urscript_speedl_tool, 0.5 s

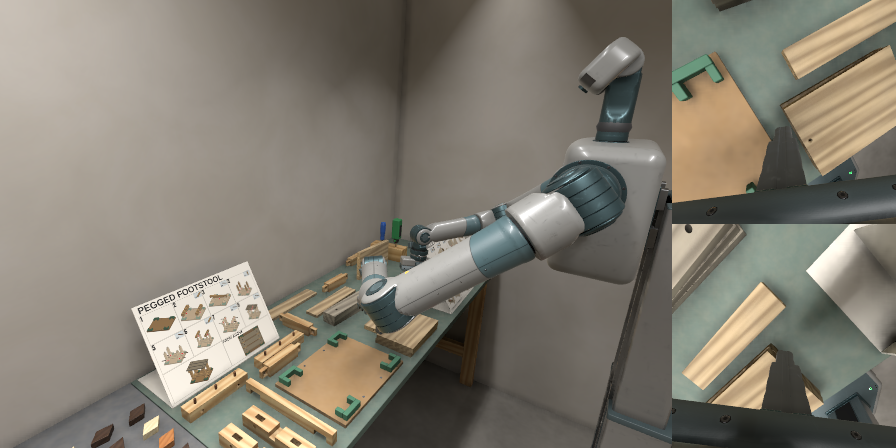R 312 743 1364, -7 99 -9, 100 7 0, 0. L 157 745 1144, 13 98 18, 83 -21 52, 0. Base. Camera 823, 0 31 95, 100 -1 0

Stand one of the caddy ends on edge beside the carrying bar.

speedl(in_tool([0.001, -0.002, 0.062, 0.00, 0.00, 0.00]), a=5) # right
rq_move(255) # right
speedl(in_tool([-0.001, -0.006, 0.061, -0.01, 0.02, 0.00]), a=5) # left
rq_move(255) # left
set_base([0.000, 0.000, 0.000])
